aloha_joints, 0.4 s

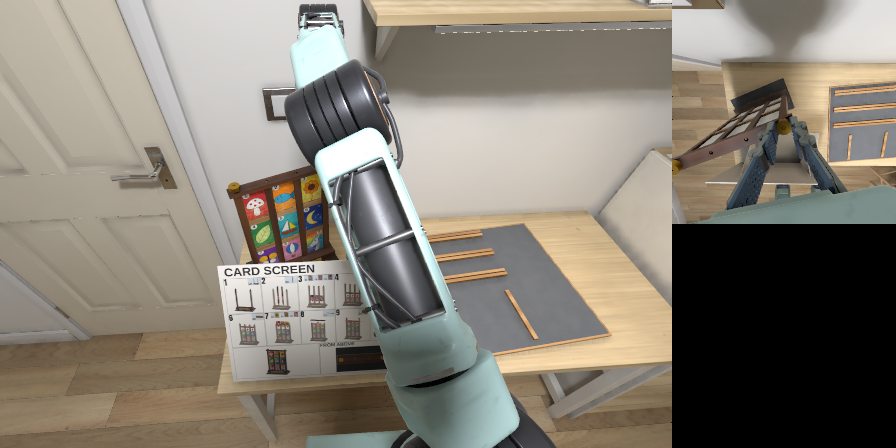R joints -24 54 -34 48 27 85 164, 664 126 376, -1 0 -100, 28 -96 -1, 23. Torso joints 444. Base. Camera 0 131 831, 69 -4 -72, -5 -100 0
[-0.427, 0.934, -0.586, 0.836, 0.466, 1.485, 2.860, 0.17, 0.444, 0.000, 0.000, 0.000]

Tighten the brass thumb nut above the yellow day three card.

[-0.402, 0.929, -0.519, 0.825, 0.409, 1.480, 2.504, 0.24, 0.443, 0.000, 0.000, 0.000]
